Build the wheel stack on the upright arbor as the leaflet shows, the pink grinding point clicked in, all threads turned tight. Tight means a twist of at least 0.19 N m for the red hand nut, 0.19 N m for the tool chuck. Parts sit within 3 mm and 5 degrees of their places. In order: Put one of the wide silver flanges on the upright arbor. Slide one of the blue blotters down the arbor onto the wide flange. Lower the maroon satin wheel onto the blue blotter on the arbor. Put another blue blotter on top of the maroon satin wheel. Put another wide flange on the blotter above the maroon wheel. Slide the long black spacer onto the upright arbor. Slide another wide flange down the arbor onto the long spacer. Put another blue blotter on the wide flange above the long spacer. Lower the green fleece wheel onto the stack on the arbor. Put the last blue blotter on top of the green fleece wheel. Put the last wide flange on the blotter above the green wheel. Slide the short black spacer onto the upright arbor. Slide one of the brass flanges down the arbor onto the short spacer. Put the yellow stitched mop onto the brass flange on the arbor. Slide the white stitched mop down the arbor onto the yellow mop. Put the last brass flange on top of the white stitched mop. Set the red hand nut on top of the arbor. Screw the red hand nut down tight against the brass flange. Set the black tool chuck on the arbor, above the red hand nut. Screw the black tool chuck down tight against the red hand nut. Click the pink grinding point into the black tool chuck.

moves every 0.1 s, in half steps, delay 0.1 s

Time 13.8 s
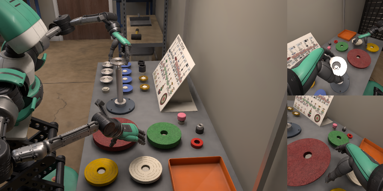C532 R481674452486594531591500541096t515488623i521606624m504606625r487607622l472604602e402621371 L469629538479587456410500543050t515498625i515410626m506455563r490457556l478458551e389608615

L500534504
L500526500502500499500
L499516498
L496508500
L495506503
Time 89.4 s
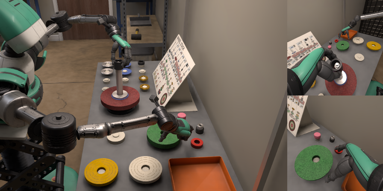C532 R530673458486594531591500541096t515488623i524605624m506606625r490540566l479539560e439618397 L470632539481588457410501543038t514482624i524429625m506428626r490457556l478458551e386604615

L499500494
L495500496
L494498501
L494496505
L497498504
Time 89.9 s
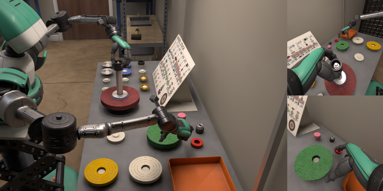C532 R530674458486594531591500541096t515488623i524605624m506606625r490540566l479539560e439618397 L469632539481588457410501543038t513482624i524429625m505428626r490457556l478458551e386604615

L501500502
L503504501
L501510502
L500524500
L500540500
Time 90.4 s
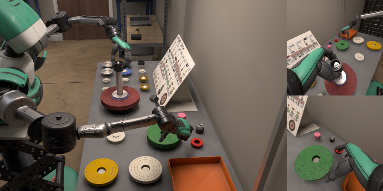C532 R530673458486594531591500541096t515488623i524605624m506606625r490540566l479539560e439618397 L469635539481588457410501543038t514482624i524429625m506428626r490457556l478458551e386605616

L501562502
L499576503e496522506
L499584503e497518504
L501582502
L500574500
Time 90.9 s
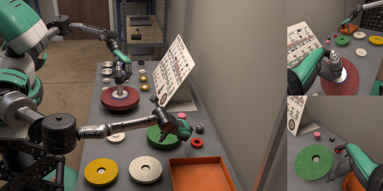C532 R530673458486594531591500541096t515488623i524605624m506606625r490540566l479539560e439618397 L469654539481588457410501543038t515482625i524429625m506429626r490457556l478458551e386610616

L498570501
L501552502
L501536502t502477495i499511498m500512496
L498520501t501492499i500504499m500504499
L500508500t500501500i500499500m500499500
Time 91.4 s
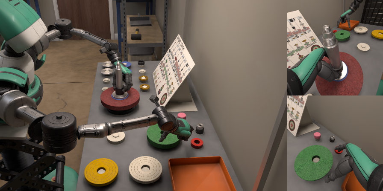C532 R530674458486594531591500541096t515488623i524605624m506606625r490540566l479539560e439618397 L469667539481588457410501543039t515483625i524428625m506428626r490457556l478458551e386615617

L500500500i500499500m500499500
L500496500t499501500i500498500m500498500
Lt500501500i500498500m500498500
Lt500504500i500494500m500494500r500501501l500501501
Lt500509499i500489500m500489500r500501502l500500503
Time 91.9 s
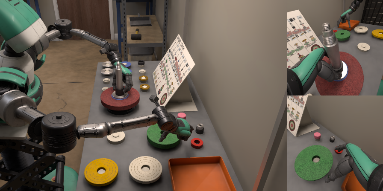C532 R530674458486594531591500541096t515488623i524605624m506606625r490540566l479539560e439618397 L469667539481588457410501543046t515486625i524424625m506424626r490457556l478458551e386615617

Lt500511500i500486500m500486500r500502506l500501504
Lt500508500r500501504l501503504
Lm501495499r500501507l501502505
L499496503r500501505
L501484511t500499500r500501503
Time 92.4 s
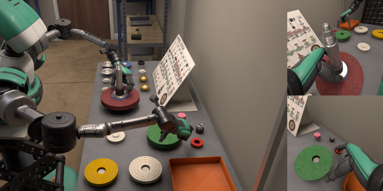C532 R530674458486594531591500541096t515488623i524605624m506606625r490540566l479539560e439618397 L469667539481588457410501543070t515496625i524411625m506411625r490459563l479461557e386615617

L502472526t500499500r500500502l500500501
L496468554r500500501
L489472580l500500501
L482484597e447500518
L476498602
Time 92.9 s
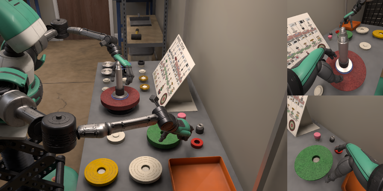C532 R530674458486594531591500541096t515488623i524605624m506606625r490540566l479539560e439618397 L468661552481588457409501542070t515496625i524411625m507411625r490460566l478461559e381615619

L474506603499500503500
L472512600
L472514600
L471514600
L472512602
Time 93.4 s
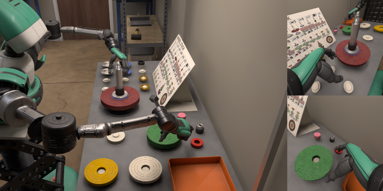C532 R530673458486594531591500541096t515488623i524605624m506606625r490540566l479539560e439618397 L461663579481588457409501542070t515496625i524411625m507411625r490460566l478461560e368617622

L472514602
L471514600
L471514600498500501500
L471514600
L472514600
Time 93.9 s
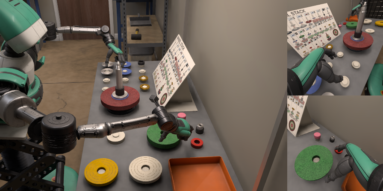C532 R530673458486594531591500541096t515488623i524605624m506606625r490540566l479539560e439618397 L454667605481588456409501542070t515496625i524411625m507411625r490460566l478461560e361619623

L472514600501502502500
L472514600e522496500
L472516595501500502500
L475514587
L480520553
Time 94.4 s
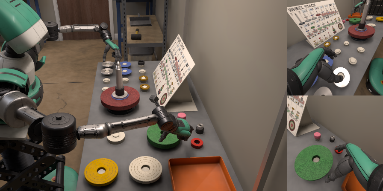C532 R530674458486594531591500541096t515488623i524605624m506606625r490540566l479539560e439619397 L447671631480587456409500542070t515496625i524411625m507411625r490460566l478461560e364620623

L487524518
L493518499
hold
hold
hold
Li499499500m500501500
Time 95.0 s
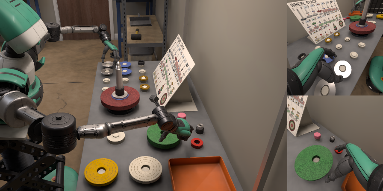C532 R530673458486594531591500541096t515488623i524605624m506606625r490540566l479539560e439618397 L444675635480588456409500542070t515496625i524411625m507411625r490460566l478461560e366621622

Lt500504500i497495500m499512498
Lt500510500i495489500m498531483
Lt500514499i494488499m499542461
Lt500512498i494490498m501530456
Lm501513469
hold
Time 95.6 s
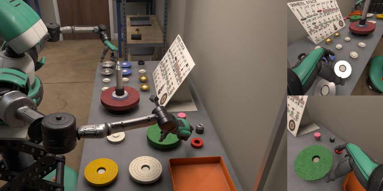C532 R530673458486594531591500541096t515488623i524605624m506606625r490540566l479539560e439618397 L444675635480588456409500542070t515510623i516396624m506455582r490460566l478461560e366621622

Lm500501495
hold
hold
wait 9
L496518493t500497501i500503501
L494536488t500498501i500502501
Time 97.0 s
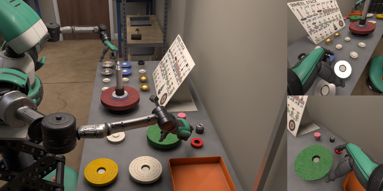C532 R530673458486594531591500541096t515488623i524605624m506606625r490540566l479539560e439618397 L444675635480588456409500542071t515512623i515395624m506456574r490460566l478461560e366621622

L491546482t500498501
L490546480
L490542480
L492532484
L495518491
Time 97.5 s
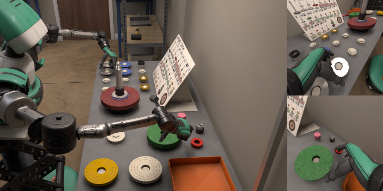C532 R530673458486594531591500541096t515488623i524605624m506606625r490540566l479539560e439618397 L442685631479588456409500543068t515510624i515397625m506456574r490460566l478461560e363623623

L498506496
hold
hold
Lt500498501i500503501
Lt500492501i500508501
Lt500488501i500512501
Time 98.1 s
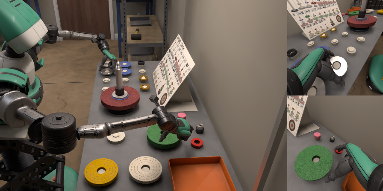C532 R530673458486594531591500541096t515488623i524605624m506606625r490540566l479539560e439618397 L442688630480588456409500542066t515509624i515399625m506456574r490460566l478461560e362624623

Lt500489500i500511500
Lt500497499i500509499
Lt500501500i500505501r500500499l501500499
Lt501490503i501512502m500500497r500500497l501500497
Lt501479503i501519501
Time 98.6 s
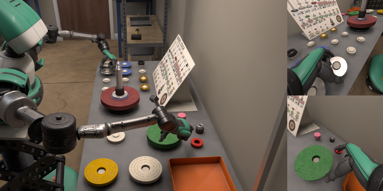C532 R530674458486594531591500541096t515488623i524605624m506606625r490540566l479539560e439618397 L442688630480588456409500542053t515502625i515411626m506456573r490460565l479461558e362624623

Li501518500m500500497r500500497l501500497
Lt501479501i501519499m500500497r500500497l500500498
Li501520499m501500497r500500497l500500498
Lt500481501m501500497r500500497l500500498
Lm500500497r500500497l500499498
hold
Lm500500497r500499498l500499498
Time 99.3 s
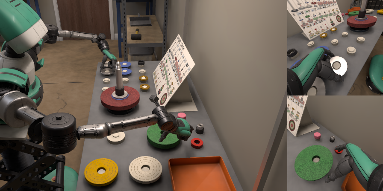C532 R530673458486594531591500541096t515488623i524605624m506606625r490540566l479539560e439618397 L442688630480588456409500542050t515499626i516410626m506456567r490460559l479460554e362624623

L500496500
L500484500
L501468497t501481501m500499498r499499499l500499499
L503450487
L506436472
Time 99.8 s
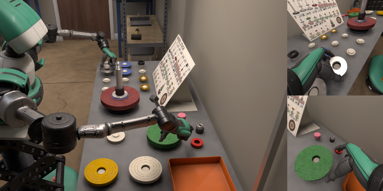C532 R530673458486594531591500541096t515488623i524605624m506606625r490540566l479539560e439618397 L442682629480588456409500542051t515499626i516410626m507455563r490459557l478458551e361622623

L515430450r500499499
L522432428
L525434417
L526434415
L526436415
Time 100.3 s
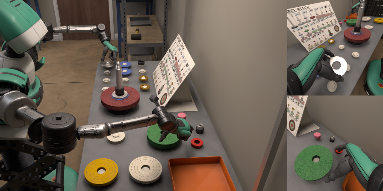C532 R530674458486594531591500541096t515488623i524605624m506606625r490540566l479539560e439618397 L447665611479588457409500542051t515499626i516410626m507455563r490458556l478458551e356620623

L525438413
L525438413e513484503
L525438413
L525436413
L525440413
